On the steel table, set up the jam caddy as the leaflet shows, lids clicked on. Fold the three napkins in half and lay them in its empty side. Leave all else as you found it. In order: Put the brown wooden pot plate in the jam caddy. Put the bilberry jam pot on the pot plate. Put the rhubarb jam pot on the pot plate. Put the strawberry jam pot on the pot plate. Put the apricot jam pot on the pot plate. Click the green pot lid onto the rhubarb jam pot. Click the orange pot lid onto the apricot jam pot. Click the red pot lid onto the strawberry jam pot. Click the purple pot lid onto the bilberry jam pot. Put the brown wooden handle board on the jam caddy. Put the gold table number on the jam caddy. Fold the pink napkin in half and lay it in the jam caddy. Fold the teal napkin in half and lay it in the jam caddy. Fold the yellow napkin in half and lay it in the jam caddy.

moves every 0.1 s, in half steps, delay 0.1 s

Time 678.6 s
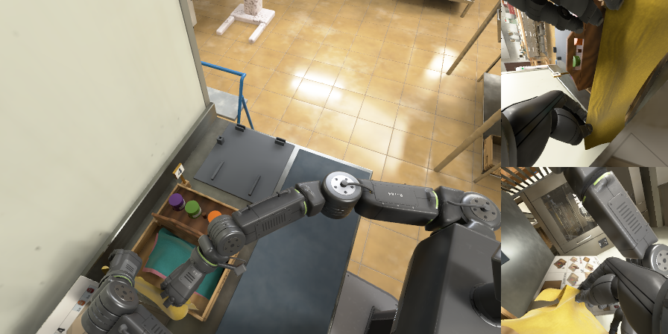C558 R450667263448583480457454423000t512535606i516544606m504544608r489538603l477540592e550649320 L412667279427568507464471411000t514463602i517452605m504452604r490457602l476455592e496643218

R509524505 L507522506
R508524507 L507522506
R510524507502500499500 L508524509502500501500
R510522509505500497500 L509522511504500499500
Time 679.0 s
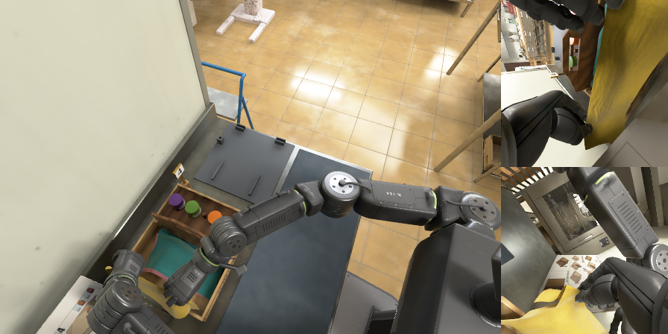C558 R451671264448583480457454423000t512535606i516544606m504544608r489538603l477540592e550651321 L413671280427568507464471411000t514463602i517452605m504452604r490457602l476455592e496645217

R511520512507500496500 L511520513507500498500
R513520514507500496500 L511518513507500496500
R513520514507500496500 L512518516507500496500
R513520514507500496500 L511518518507500496500
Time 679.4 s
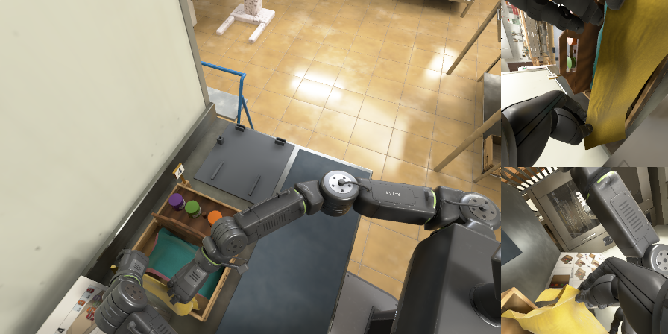C558 R452675266449585483456458421000t512535606i516544606m504544608r489538603l477540592e551652323 L414675282428569510463475410000t514463602i517452605m504452604r490457602l476455592e496648217

R513518514507500496500 L513516518507500496500
R512516516507500496500 L513516518507500496500
R514516517507500498500 L513516520509498496500
R514516517509500498500 L513514520510498495500
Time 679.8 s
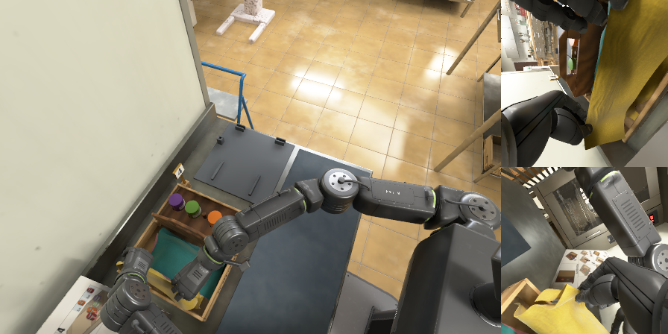C558 R453678268451586487455462419000t512535606i516544606m504544608r489538603l477540592e551652325 L415678285430570513463479409000t514463602i517452605m504452604r490457602l476455592e495650217

R514516517507500496500 L513514520510500495500
R512514516507500496500e502492507 L513514520508500494500e501512513
R512516516507500496500 L511516520507500496500e498510514
R512516516507500498500 L511516518507500496500e501510511
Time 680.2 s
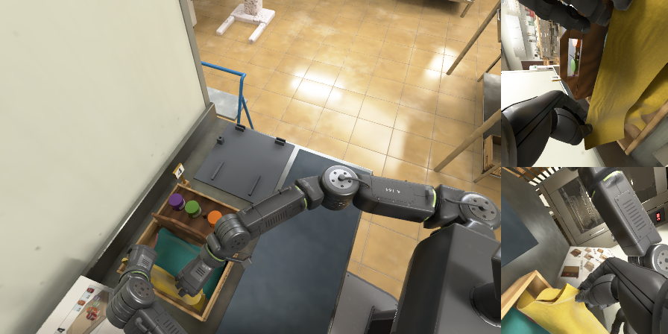C558 R454681271453588491454467418000t512535606i516544606m504544608r489538603l477540592e552651327 L417681288432572516463485408000t514463602i517452605m504452604r490457602l476455592e495652218

R514518517507500498500 L511518518
R513514514505500497500 L512514516505500497500
R511512512505500497500 L511514513504500499500
R510510509 L509510511
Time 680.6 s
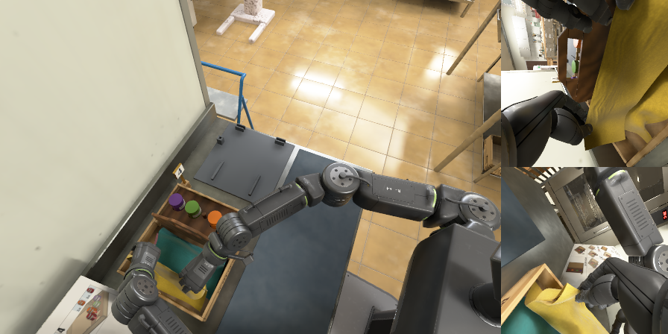C558 R455684273454588493454470417000t512535606i516544606m504544608r489538603l477540592e552651328 L418684291434573518463489408000t514463602i517452605m504452604r490457602l476455592e495653218

R508508507 L508506507
L505502506502500501500
L505500504
hold
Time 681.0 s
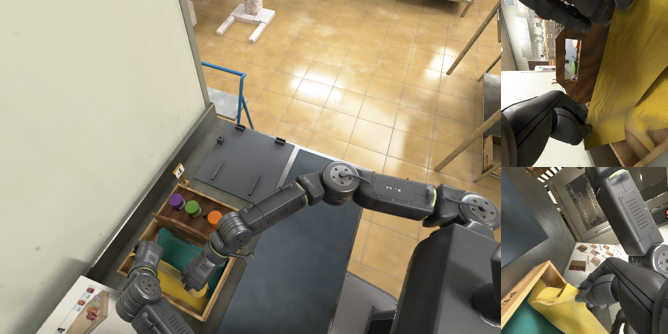C558 R456685275454589495454471416000t512535606i516544606m504544608r489538603l477540592e553652329 L418685292434573519462490408000t514463602i517452605m504452604r490457602l476455592e495654218

hold
hold
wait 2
R506502502 L504502501
R508506502 L504504501
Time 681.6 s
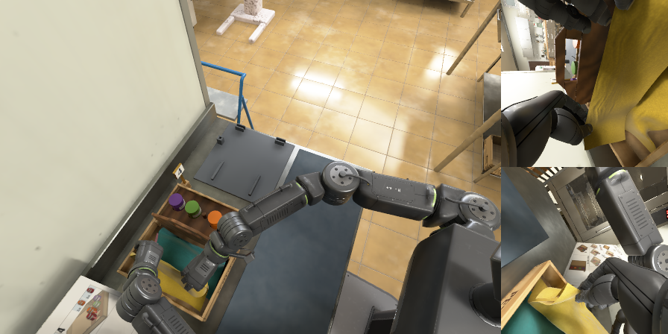C558 R456685275454589495454471416000t512535606i516544606m504544608r489538603l477540592e553652329 L419686292434573520462491408000t514463602i517452605m504452604r490457602l476455592e495654218

R507512504 L505510504
R508518507502500499500 L507512506
R510520509507500498500 L509516511502500499500
R511518512514502496500 L510516515506500495500
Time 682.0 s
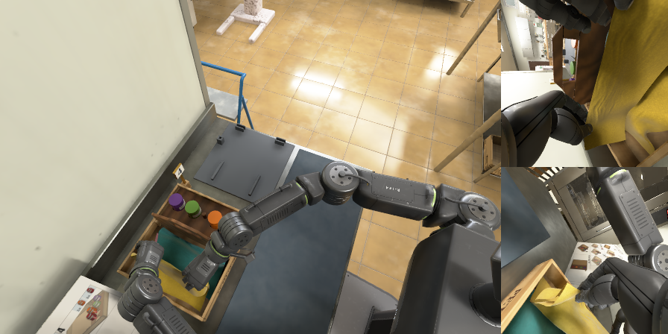C558 R456687275455589495454472416000t512535606i516544606m504544608r489538603l477540592e553653330 L419687292434573520462491408000t514463602i517452605m504452604r490457602l476455592e496655218

R513516514518502495500 L511514518508500494500
R514514517521500493500 L511514518510498495500
R514514517521500493500 L513514518510498495500
R513514518521500493500 L513514520510500495500
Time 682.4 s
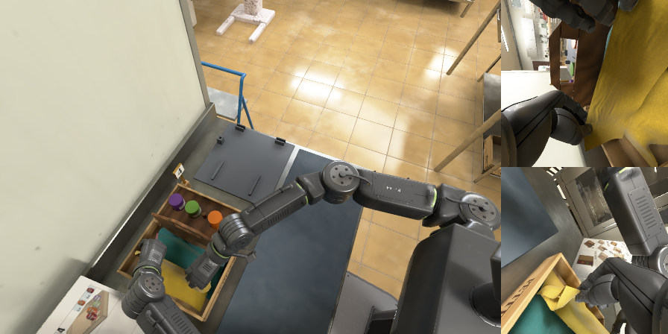C558 R458691278457590503453480414000t512535606i516545606m504544608r489538603l477540592e553651330 L420690295436574522462495408000t514463602i517452605m504452604r490457602l476455592e496657219

R514514517521500493500 L513514520510500495500
R514514517520500495500 L513514518510500495500
R513514514521500493500e497504489 L512514516510500495500
R511512513521500493500e496510486 L510512515509500496500
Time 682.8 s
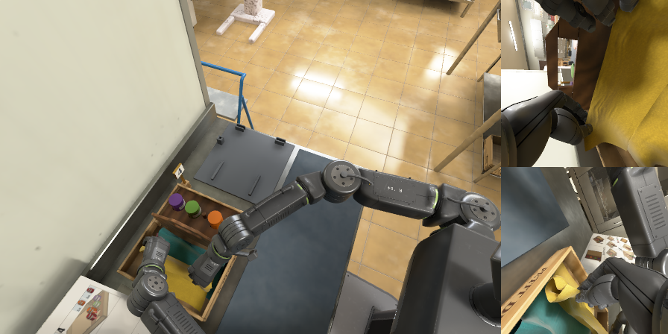C558 R459693281460591514452492412000t512535606i516545606m504544608r489538603l477540592e553649329 L421693298439575526462502407000t514463602i517452605m504452604r490457602l476455592e496660220

R511514512521500493500 L510512515509500496500
R511514512521500493500 L510512515511500497500
R511514512521500493500 L512512516512500495500
R511512512521502493500e495506482 L512512516512500495500
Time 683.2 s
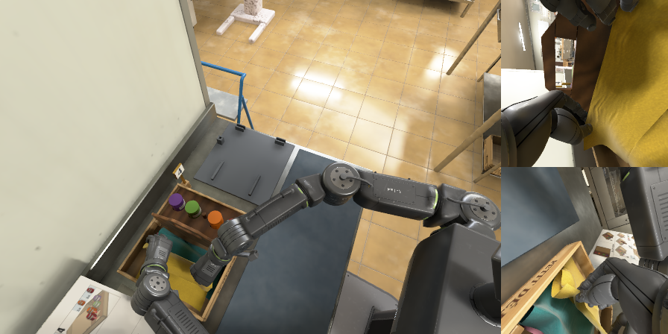C558 R460696284464590526452506412000t512535606i516545606m504544608r489538603l477540592e552649327 L422696301441574531462509408000t514463602i517452605m504452604r490457602l476455592e496663221

R509510511518502495500e496510484 L511510513509500496500
R510510509516500496500e494514486 L509510511507500498500
R508508507511500497500 L508506509505500497500
R507504504509500496500 L506504508
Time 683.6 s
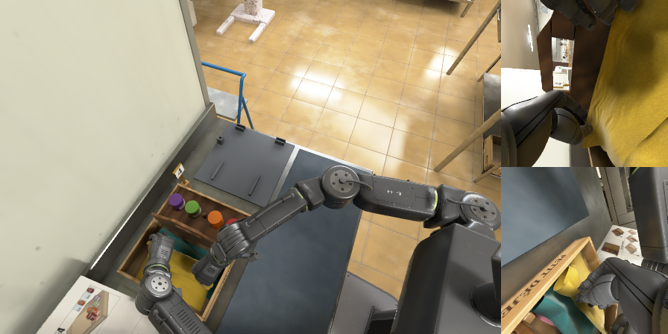C558 R461698286467588535452516414000t512535606i516545606m504544608r489538603l477540592e551651325 L424698303443574535463515408000t514463602i517452605m504452604r490457602l476455592e497666222

L507500506502500499500
R506500502
hold
hold
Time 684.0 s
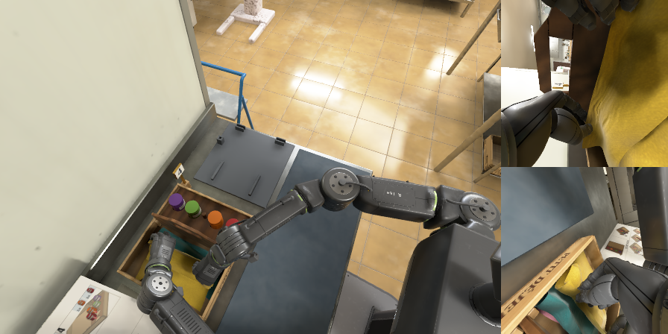C558 R462699286468587538453520414000t512535605i516545606m504544608r489538603l477540592e551651324 L424699304444574536463517409000t514463602i517452605m504452604r490457602l476455592e497666222

R506500502502500501500 L504498501502500501500
R506502502504500499500 L505500504
R507502504509500498500 L507502504504500499500
R508504507511500497500 L507504506505498497500
R508506507511500497500e495512488 L507504506505498497500
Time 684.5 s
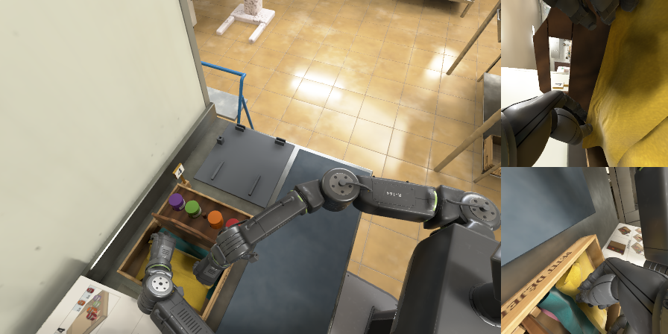C558 R462699287468586540453523415000t512535605i516545606m504544608r489538603l477540592e551650323 L424699304444574537463518409000t514463602i517452605m504452604r490457602l476455592e497667222

R507506506511500497500e498514487 L507502506505500497500
R507504504 L507502506504500499500
R507502504507500498500 L507500506
L507498504502500501500
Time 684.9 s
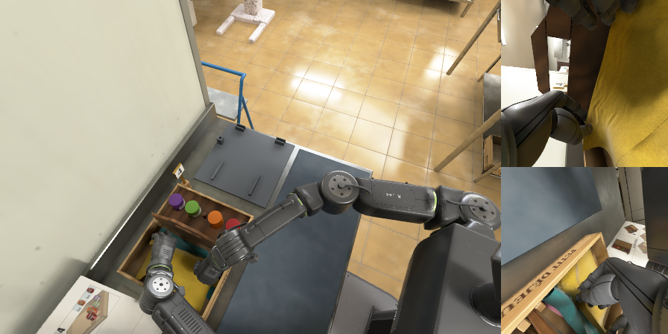C558 R462701288470584545453528416000t512535605i516545606m504544608r489538603l477540592e551652322 L424700305445574539464521409000t514463602i517452605m504452604r490457602l476455592e497668223

L505498504
hold
R504498499
hold
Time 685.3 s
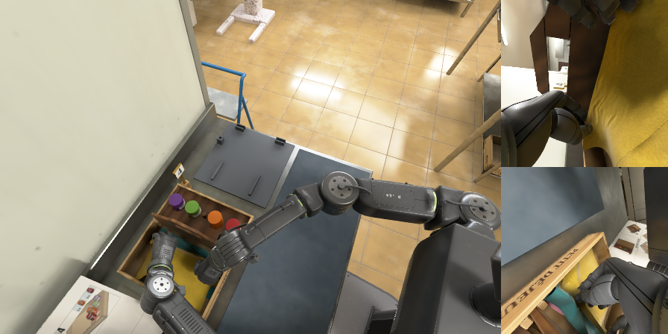C558 R463701288470584546454530416000t512535605i516545606m504544608r489538603l477540592e551652322 L424700305445574540463522409000t514463602i517452605m504452604r490457602l476455592e498668223

hold
Rt503520492i500487495m500492495r500501500l500501500
Rt502509497i501495498m500499497r500507500l500503500
Rt501496499i501505500m500506498r499511500l499511500
Rt501491499i501508499m500508498r500512500l499513500
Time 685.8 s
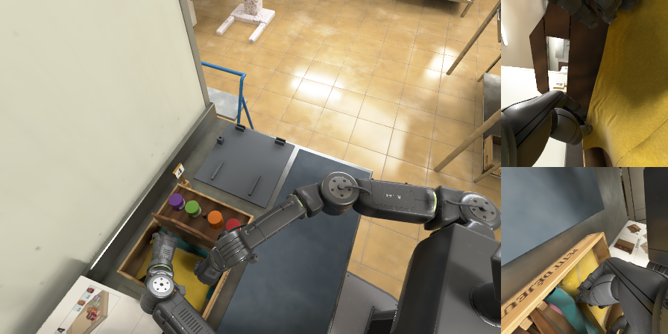C558 R463701288470584546454530416000t511533606i517544606m503546606r489544602l476543592e551652322 L424700305445573540463522409000t514463602i517452605m504452604r490457602l476455592e498668223

Rt501491499i501511499m500508499r501509500l500511500
Rt501493499i501508498m500504499r501505500
Rt500497500i500504500m500501500
Ri500500501
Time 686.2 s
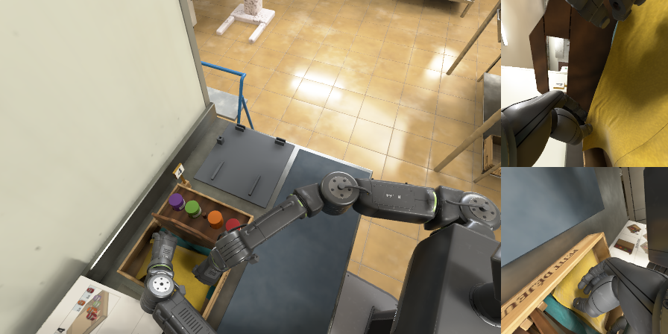C558 R463701288470584546454530416015t513526604i518554605m503553605r490552602l476554592e551652322 L424700305445573540463522409000t514463602i517452605m504452604r490457602l476455592e498668223

Rt500497500i500503500m500504500r500505500l501504500
Rt500497500
hold
Rr500501500
hold
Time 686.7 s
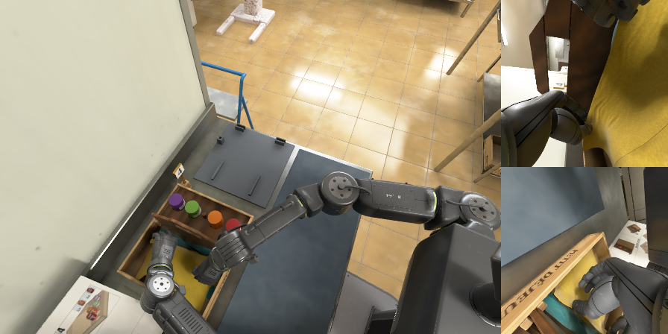C558 R463701288470584546454530416022t512522604i518557605m503557605r490557602l477558592e551652322 L424700305445573540463522409000t514463602i517452605m504452604r490457602l476455592e498668223

hold
hold
hold
R506498502
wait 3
R504494501499500502500
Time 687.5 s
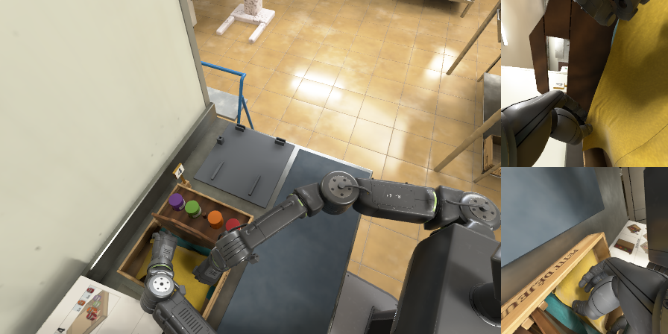C558 R463701288470584546454530416022t512522604i518557605m503557605r490557602l477558592e551652322 L424700305445573540463522409000t514463602i517452605m504452604r490457602l476455592e498668223

R502490499497500503500
R503486497494500505500
R504484495494498505500
R502482494494498505500
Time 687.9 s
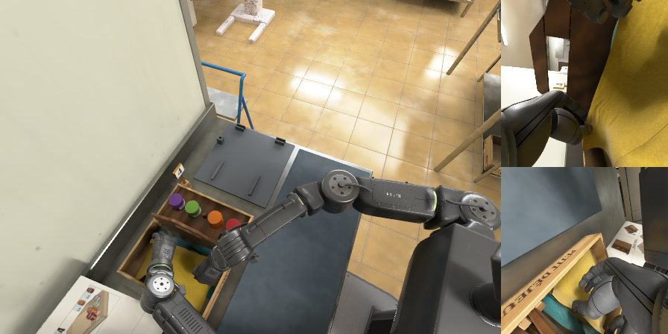C558 R463699287468584544453527416022t512522604i518557605m503557605r490557602l477558592e551651323 L424700305445573540463522409000t514463602i517452605m504452604r490457602l476455592e498668223

R502484494494500505500
R501486496495500503500
R503490497495500503500
hold
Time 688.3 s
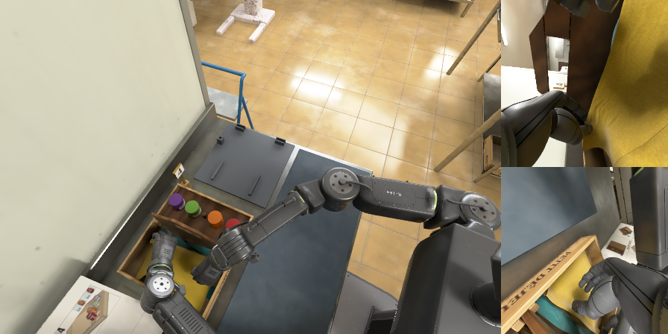C558 R462697286467584542453524415022t512522604i518557605m503557605r490557602l477558592e551651324 L424700305445573540463522409000t514463602i517452605m504452604r490457602l476455592e498668223

hold
hold
R502500501498500501500t500501500i500499500m500499500r500499500
R500502500497500503500t500504499r500497500l500497500
R498506499493500504500t500502500m500498500l500498500
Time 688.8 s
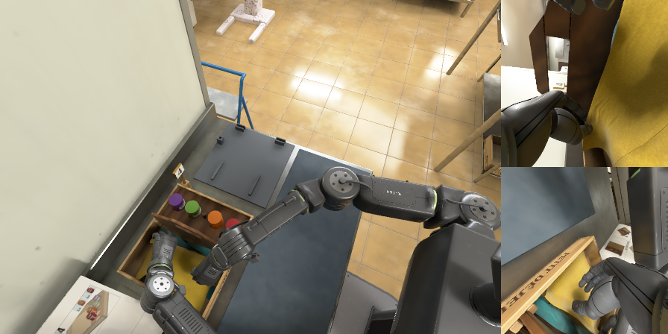C558 R462697286466585540453522414021t512523604i518556605m503556605r490557602l477558592e551651325 L424700305445573540463522409000t514463602i517452605m504452604r490457602l476455592e498668223

R496508499491500504500t500502500m500500501r500496500l500496500
R494510498488500505500t501506499i499497500m500499500r500497500
R494512498488500507500t500503500i500496500m500496500r500495500l500495500
R494512498488500507500t500503500m500494499
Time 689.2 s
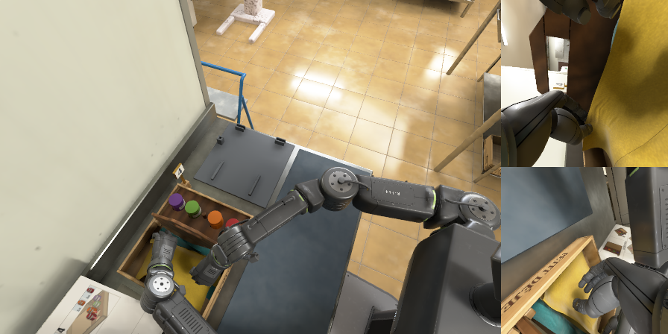C558 R461699286464586536453516413015t513527604i518555605m503555605r490552602l477554592e552654326 L424700305445573540463522409000t514463602i517452605m504452604r490457602l476455592e498668223

R496512499488500507500t500502501i500496500m500495500r500496500l500496500
R499516498t500503500i500496500m500495500
R501518498t500504500i500496500m500496500r500498500l500498500
R501520498t500501500i500499500m500499500
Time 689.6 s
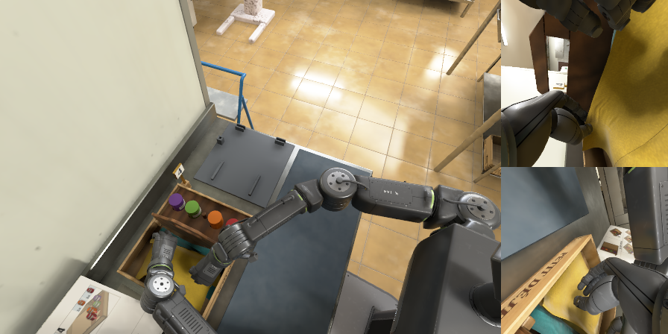C558 R459701285461587531452510413008t513529604i518550605m503550605r490548602l477550592e552656327 L425700306445573540463522409000t514463602i517452605m504452604r490457602l476455592e498668223

R502520499t500505498i500498499m500499499r500496500l500496500
R504518501t500501500i500499500m500498500r500497500
R504514501t500503500i500496500m500496500r500495500l500495500
R504510501i500497501
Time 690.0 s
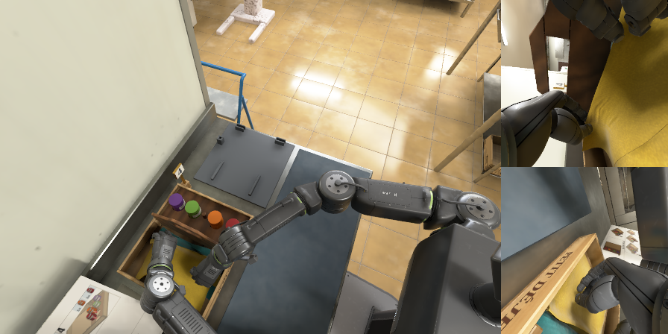C558 R459705285461587530452509413001t513533604i518548605m503547605r490545603l477546592e552659326 L424700305445573540463522409000t514463602i517452605m504452604r490457602l476455592e498668223

R504506501t500503500i500496500m500496500
Ri500496500m500499500
R504500501t500504499i500497499m500499500
Rt501511496i499494498m500497499
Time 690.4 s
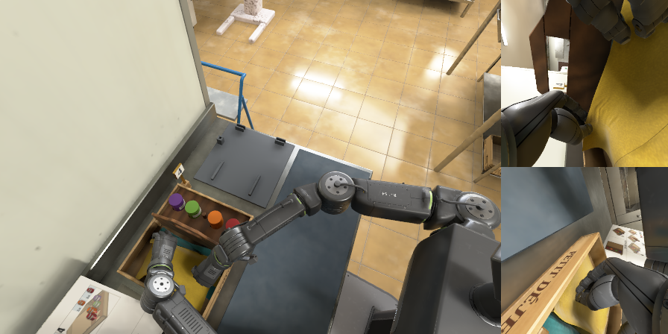C558 R459706285461587530452509413000t513535604i518545606m503543605r490542603l477543592e552659326 L424700305445573540463522409000t514463602i517452605m504452604r490457602l476455592e498668223

Rt502517493i499491496m500495498
Rt501508497i499495498m500498499
Rt501501500i500498499m501500500
R502498499498500501500t501501500
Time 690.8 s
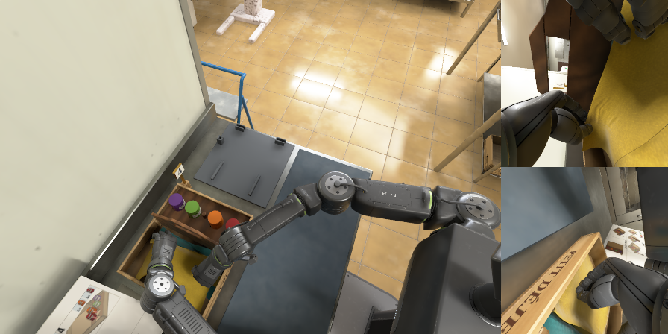C558 R459706285461587530452509413000t512538603i518544606m503542605r490542603l477543592e552659326 L424700305445573540463522409000t514463602i517452605m504452604r490457602l476455592e498668223

R501498496495500503500i500497499m500499500
R502500494493500504500
R500500492490500505500
R500498492490500505500
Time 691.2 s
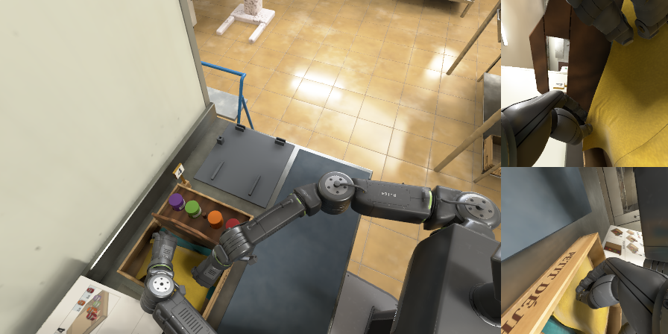C558 R459706284460587527452505412000t513537604i518544606m503542605r490542603l477543592e552660326 L424700305445573540463522409000t514463602i517452605m504452604r490457602l476455592e498668223

R500498492488500505500
R500498492488500505500
R500500492488500505500
R500500494492500506500
